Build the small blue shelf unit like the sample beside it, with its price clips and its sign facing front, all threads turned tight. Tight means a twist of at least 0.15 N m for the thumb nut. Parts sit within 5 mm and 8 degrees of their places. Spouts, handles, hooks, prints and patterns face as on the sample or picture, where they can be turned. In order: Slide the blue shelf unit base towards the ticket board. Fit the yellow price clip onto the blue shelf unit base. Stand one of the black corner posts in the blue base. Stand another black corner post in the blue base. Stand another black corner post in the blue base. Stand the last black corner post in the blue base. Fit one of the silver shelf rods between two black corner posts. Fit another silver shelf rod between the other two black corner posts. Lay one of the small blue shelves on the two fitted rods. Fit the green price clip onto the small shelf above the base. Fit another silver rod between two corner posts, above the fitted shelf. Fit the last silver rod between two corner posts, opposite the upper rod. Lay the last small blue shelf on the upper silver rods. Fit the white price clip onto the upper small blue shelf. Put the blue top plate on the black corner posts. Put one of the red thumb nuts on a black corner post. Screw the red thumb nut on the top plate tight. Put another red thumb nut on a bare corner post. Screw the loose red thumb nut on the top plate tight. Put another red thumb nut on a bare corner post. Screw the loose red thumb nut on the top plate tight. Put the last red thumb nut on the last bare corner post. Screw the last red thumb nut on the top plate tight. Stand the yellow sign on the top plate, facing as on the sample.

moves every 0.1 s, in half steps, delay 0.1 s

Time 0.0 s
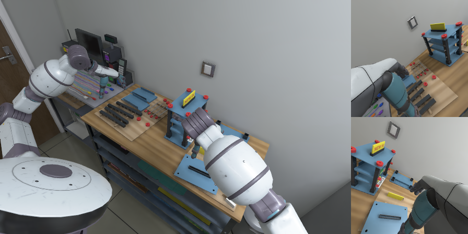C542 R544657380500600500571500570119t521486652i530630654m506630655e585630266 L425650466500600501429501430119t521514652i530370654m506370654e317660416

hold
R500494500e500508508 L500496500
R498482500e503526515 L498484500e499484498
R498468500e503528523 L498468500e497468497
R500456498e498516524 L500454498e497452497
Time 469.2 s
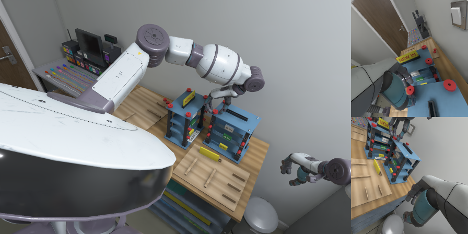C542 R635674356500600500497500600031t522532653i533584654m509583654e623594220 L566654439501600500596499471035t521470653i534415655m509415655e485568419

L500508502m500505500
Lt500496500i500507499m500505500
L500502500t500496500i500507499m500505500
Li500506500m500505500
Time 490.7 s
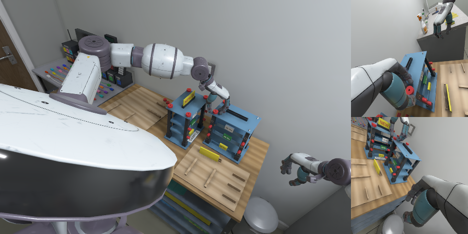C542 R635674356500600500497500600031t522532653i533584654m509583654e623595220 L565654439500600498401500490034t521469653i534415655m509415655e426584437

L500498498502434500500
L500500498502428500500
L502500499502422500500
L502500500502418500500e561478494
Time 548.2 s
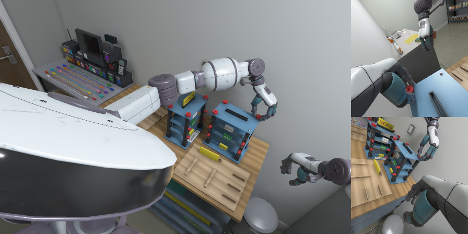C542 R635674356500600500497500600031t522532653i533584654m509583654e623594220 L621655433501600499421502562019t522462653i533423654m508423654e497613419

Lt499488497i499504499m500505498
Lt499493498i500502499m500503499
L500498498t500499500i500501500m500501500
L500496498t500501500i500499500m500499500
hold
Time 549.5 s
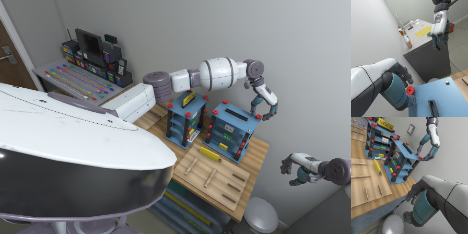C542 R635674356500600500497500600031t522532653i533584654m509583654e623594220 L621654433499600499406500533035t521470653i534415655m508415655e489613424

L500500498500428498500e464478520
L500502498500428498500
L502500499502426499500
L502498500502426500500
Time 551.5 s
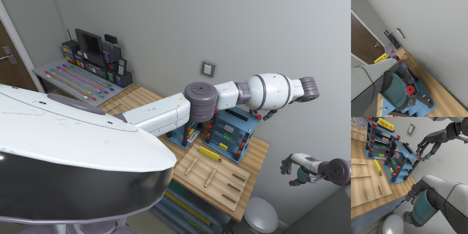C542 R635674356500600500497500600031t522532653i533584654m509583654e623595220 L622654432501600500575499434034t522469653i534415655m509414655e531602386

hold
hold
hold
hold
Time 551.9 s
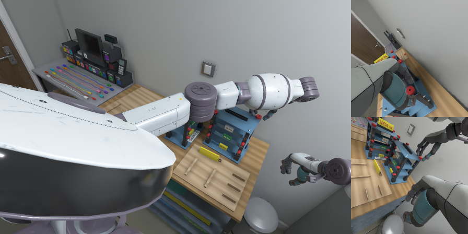C542 R635674356500600500497500600031t522532653i533584654m509583654e623594220 L622654433501600500574499433034t522469653i534415655m509414655e531602386

L500504500t500499500i500501500m500502499
L498506501t500496500i500505500m500506499
L498506501m500506500
L500504500t500496500i500505500
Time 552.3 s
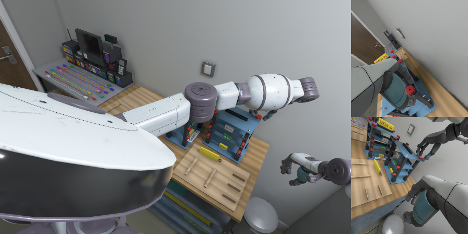C542 R635674356500600500497500600031t522532653i533584654m509583654e623594220 L622655433501600500574499433032t522468653i534416655m509416654e531602386

Lt500497500i500505500m500505500
L500502500t500497500i500505500m500505500
Lt500497500i500501500m500501500
L500502500500504500500t500498499i500502499m500501499
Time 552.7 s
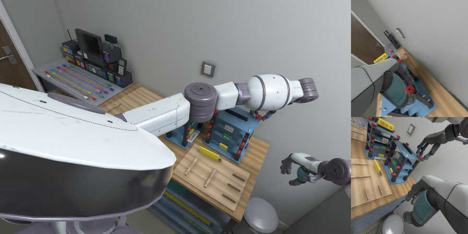C542 R635674356500600500497500600031t522532653i533584654m509583654e623594220 L622656433501600500574499433022t522465653i534422655m509422655e531603386

L500502498500520500500t500492498i499503499m499503498
L500502500500542500500t501488497i499507498m499507497
L498500501498564500500t500488497i499508498e430492588
L498500500498578500500i499508498m500507498
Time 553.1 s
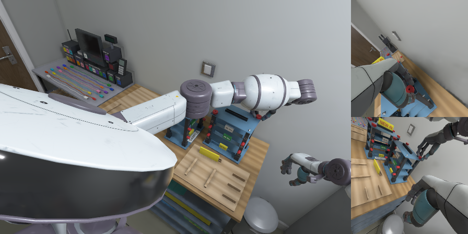C542 R635674356500600500497500600031t522532653i533584654m509583654e623594220 L622656433501600500563500423020t522462653i534422655m509422654e526603394

L498500500498588500500t500489497
L498500500498594500500e403490586
L498500500498598500500
L498500500496600499500e403498569
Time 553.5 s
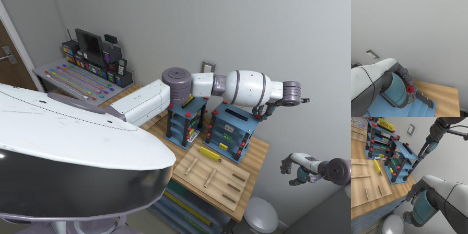C542 R635674356500600500497500600031t522532653i533584654m509583654e623595220 L622655432500600500505500400018t523462653i534423655m509423654e508601412

L498500501496600499500
L498500501497600497500
L498500500497594497500e429514539
L500500502497586497500e448502527
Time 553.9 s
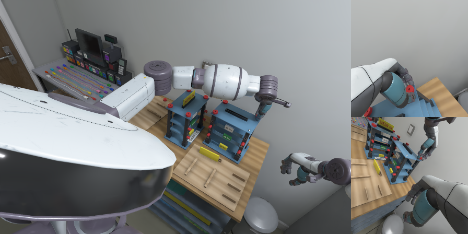C542 R635674356500600500497500600031t522532653i533584654m509583654e623595220 L621655432499600500437500422018t523462653i534423655m509423654e489602424

L501500502496580499500
L501500502496576499500
L501500502497572497500
L501500502497570497500e507528496
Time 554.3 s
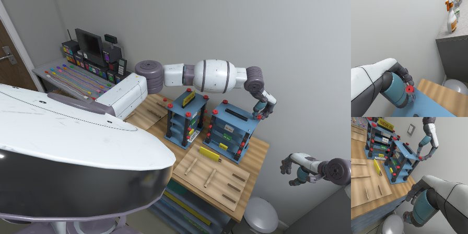C542 R635674356500600500497500600031t522532653i533584654m509583654e623595220 L621655432499600500404499472018t523462653i534424655m509423654e482605428

L501500502498570500500
L502500500498572500500t498488497
L502500500498574501500
L502500500500576502500
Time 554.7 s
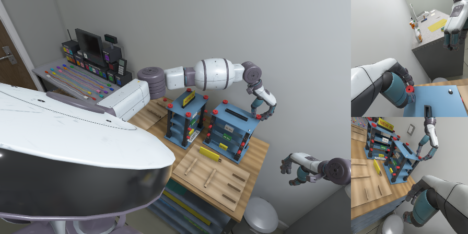C542 R635674356500600500497500600031t522532653i533584654m509583654e623594220 L621655433501600500403501524018t523462653i534424655m509424654e486611426

L500500498500562500500
L500500498498532500500
L500500498500508502500
hold
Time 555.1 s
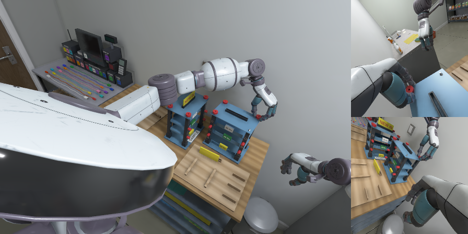C542 R635674356500600500497500600031t522532653i533584654m509583654e623594220 L621655433501600499421502562018t522463653i534424654m509424654e497613419

hold
L500500500
hold
Lt500494499i499503499m500503499
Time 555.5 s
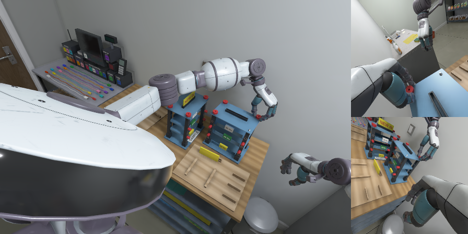C542 R635674356500600500497500600031t522532653i533584654m509583654e623594220 L621655433500600499421501562018t521463653i534424654m509424654e498613418

L500498500t500499500i500500501m500501500
L500496500t500501500i500499500m500499500
L500496500
L500494500t500501499i500499499m500499499
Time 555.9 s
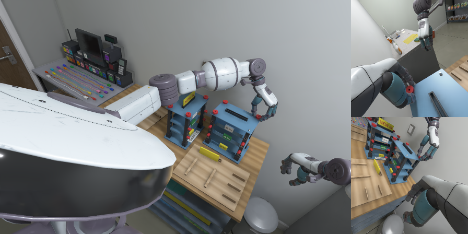C542 R635674356500600500497500600031t522532653i533584654m509583654e623594220 L621655433500600499421501562021t521464653i534423655m509422655e498613418

Lt500501500i500499500m500499500
L500496500500490500500t500505500i500494500m500495500
L500500500500470500500t500506500i500492500m500492500
L498500501500450500500i500494500m500494500
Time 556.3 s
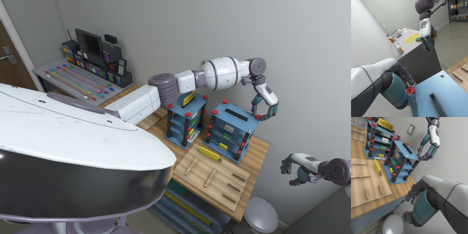C542 R635674356500600500497500600031t522532653i533584654m509583654e623594220 L621654433500600499418500557028t521467653i534419655m509419655e497612419

L498500501500436500500t500501500
L498500500500428500500e441482533
L499500498500426498500
L501500496500426498500
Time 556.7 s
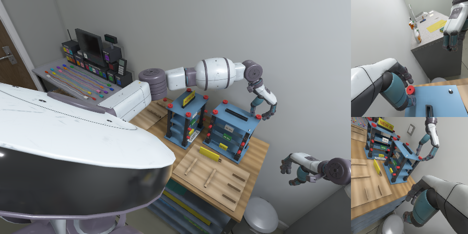C542 R635674356500600500497500600031t522532653i533584654m509583654e623594220 L621654433499600499401499513035t521470653i534415655m509415654e486611425

L501498496500428498500e484482508
L502500499500428500500
L500502500502426500500
L502500499502420500500
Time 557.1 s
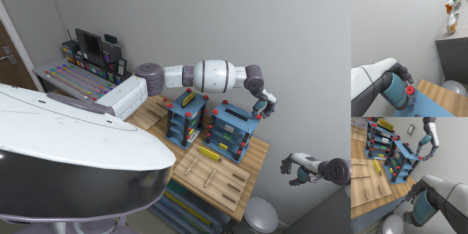C542 R635674356500600500497500600031t522532653i533584654m509583654e623594220 L621654432500600498408499460034t521470653i534415655m509415654e482607428

L502500499502414500500e544476478
L502500499504408501500
L502498499504404501500e576480457
L502502499501400502500
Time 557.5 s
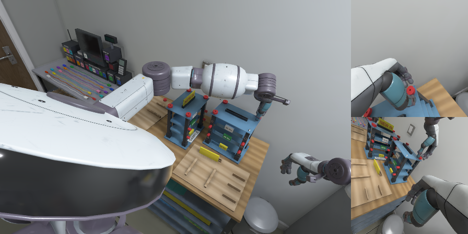C542 R635674356500600500497500600031t522532653i533584654m509583654e623594220 L621654432502600498451499413034t521470653i534415655m509415654e490603424

L502498500501400502500
L502500499503400505500e603498420
L502500499503400505500
L502498499503408505500
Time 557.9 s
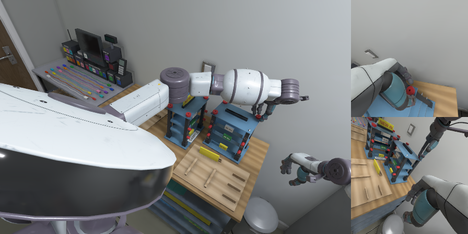C542 R635674356500600500497500600031t522532653i533584654m509583654e623594220 L622654433502600498522498403034t521470653i534415655m509415654e509602411

L500500498501422504500
L499500498501432502500
L499502498501450502500
L499502498
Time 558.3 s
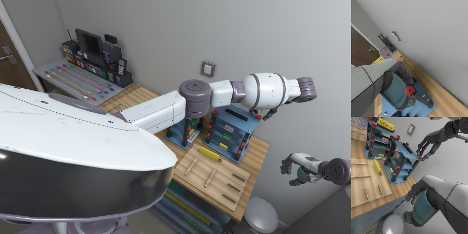C542 R635674356500600500497500600031t522532653i533584654m509583654e623594220 L622654433502600499571498429034t521470653i534415655m509415654e527603392

hold
hold
L498500500500500500500
hold
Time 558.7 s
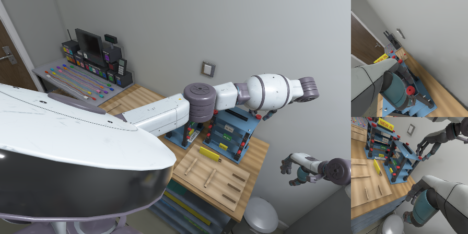C542 R635674356500600500497500600031t522532653i533584654m509583654e623594220 L621654433501600500574499433034t521470653i534415655m509415654e531603387

hold
hold
hold
L500504500t500498500i500503500m500502500
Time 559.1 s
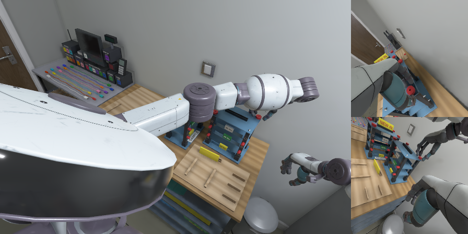C542 R635674356500600500497500600031t522532653i533584654m509583654e623594220 L622654432501600500574499433034t521470653i534415655m509415654e531603387

L500506500t500495500i500505500m500505500
L500508500i500506500
Lt500496500i500506500m500505500
L502502500t500497500i500506500m500505500
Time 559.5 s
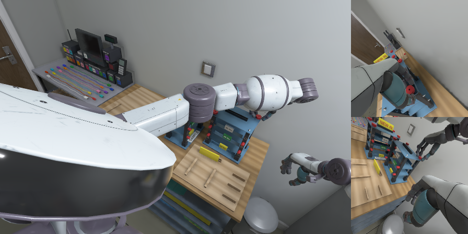C542 R635674356500600500497500600031t522532653i533584654m509583654e623594220 L621656432501600500574499433025t521465653i534420655m509419654e531604387

Lt500497500i500506500m500505500
L500500500t500497500i499500500m501500500
L500500500500504500500t500499500i499502499m500502499
L500502500500520500500t500494498i499505498m500504498e475494535
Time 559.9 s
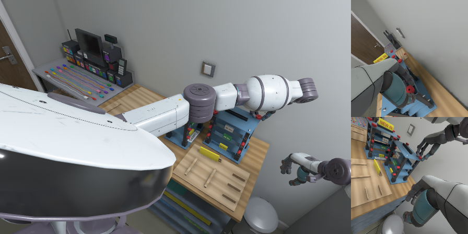C542 R635674356500600500497500600031t522532653i533584654m509583654e623594220 L622656433501600500574499433021t521464653i534423655m509421655e531604387

L500502500500540500500t501489497i499508498m499507497
L498500500500562500500t501488497i499509498m500508497
L498500500498578500500t501488497
L498500500498588500500e408490591
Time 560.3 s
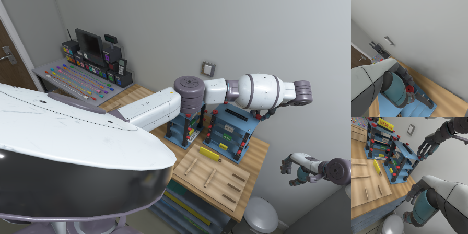C542 R635674356500600500497500600031t522532653i533584654m509583654e623594220 L622656432500600500546500411018t522462653i534425655m509423654e522603398

L498500500498596500500
L498500500498598500500e401494577
L498500500496598499500
L498500500496600499500e410506559
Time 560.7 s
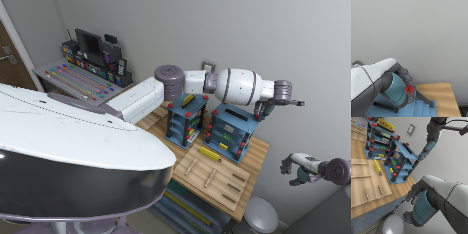C542 R635674356500600501497499600031t522532653i533584654m509583654e623594220 L621655432500600500478500402018t522462653i534425655m509423654e503602416

L498500501496600499500
L498500501497594497500e429512540
L500500502497588497500e446506528
L500500502496582499500
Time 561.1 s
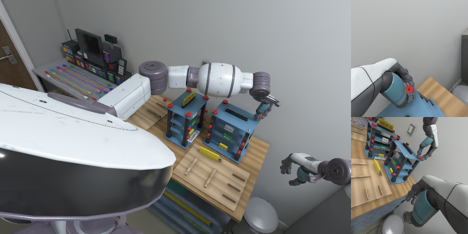C542 R635674356500600500497500600031t522532653i533584654m509583654e623594220 L621655432500600500420500440018t522462653i534425655m509423654e486603426

L501500502496576499500
L501500502497572497500e495526503
L500500502497572497500
L500500502498572500500
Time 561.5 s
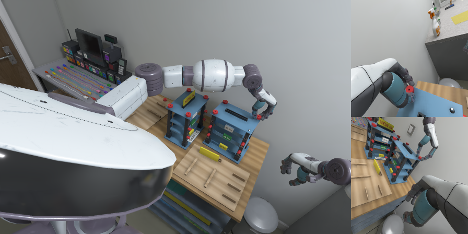C542 R635674356500600500497500600031t522532653i533584654m509583654e623595220 L621655432500600500400500493018t522462653i534425655m509423654e481607428

L501500502498572501500
L502500500498574501500
L502500500500576500500
L502500500500558500500
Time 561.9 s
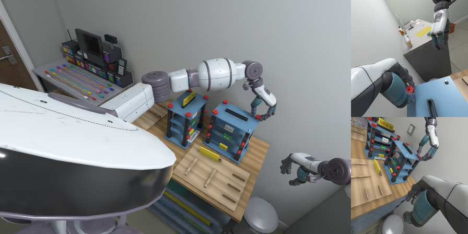C542 R635674356500600500497500600031t522532653i533584654m509583654e623594220 L621655433500600499411501545018t522463653i534425655m509423654e489613424

L500500498500528502500
hold
hold
hold
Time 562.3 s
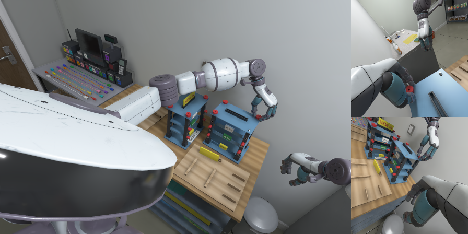C542 R635674356500600500497500600031t522532653i533584654m509583654e623594220 L621655432500600499421501562018t522463653i534426655m509423654e498613419

hold
Li499506498
L500498500t500494498i499503499m500502499
Lt500501500i500499500m500499500
L500496500
L500494500i500499500
L500494500t500501500m500499500
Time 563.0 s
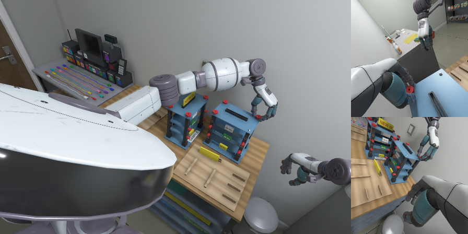C542 R635674356500600500497500600031t522532653i533584654m509583654e623595220 L621655433500600499421500562021t522464653i534424655m509422654e498613418

L500496500500496500500t500501500i500499500m500499500
L500498500500480500500t500505500i500494500m500494500
L500500500500460500500t500507500i499490500m500493500
L498500501500442500500i499492500m500495500
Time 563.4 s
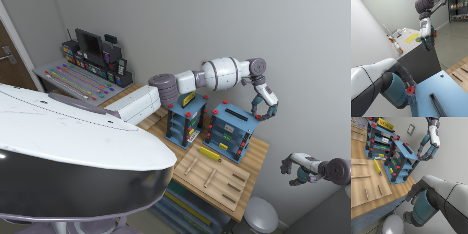C542 R635674356500600500497500600031t522532653i533584654m509583654e623594220 L621654432500600499418500557025t522466653i534422655m509420654e496613420

L498500500500432498500t500502500
L498500500500426498500t500498500e444478530
L500500498500426498500t500498500
L501498496500428498500e476480513
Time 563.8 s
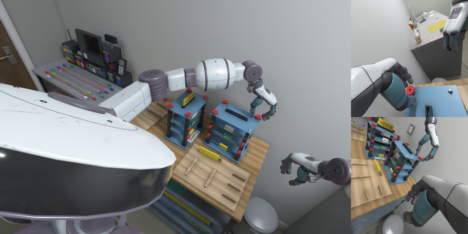C542 R635674356500600500497500600031t522532653i533584654m509583654e623594220 L621654433499600499401500512036t522471653i533414655m509415654e485611426

L500502498500428500500
L502502499502426500500
L502498500502424500500
L502498499502418500500
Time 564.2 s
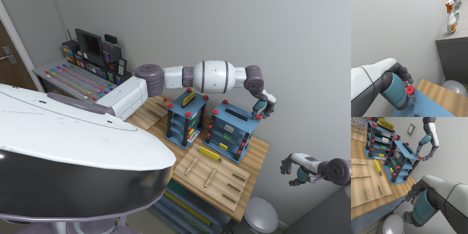C542 R635674356500600500497500600031t522532653i533584654m509583654e623594220 L621654432500600498409499460035t522470653i533414655m509415654e482607427

L502500499502410500500e554478474
L502500499504404501500
L502500499503402503500e584484450
L502500499503402503500
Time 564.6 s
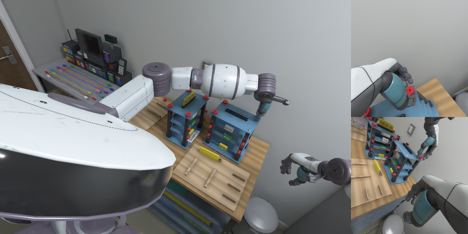C542 R635674356500600500497500600031t522532653i533584654m509583654e623595220 L621654432502600498452499412035t522470653i533414655m509415654e492603423

L502498500503400503500e600494427
L502500500501400504500
L502498499501404504500
L501502496501416504500
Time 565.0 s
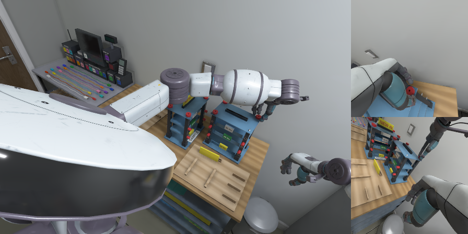C542 R635674356500600500497500600031t522532653i533584654m509583654e623595220 L622654433502600498522498403035t522470653i533414655m509415654e511603409

L499502498503426505500e581496404
L498502500501438502500
L499498498501464502500
hold
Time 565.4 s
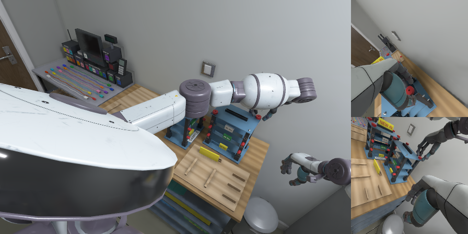C542 R635674356500600500497500600031t522532653i533584654m509583654e623594220 L622655433502600499571498429035t522470653i533414655m509415654e529603390

hold
hold
L500500500500500500500
hold
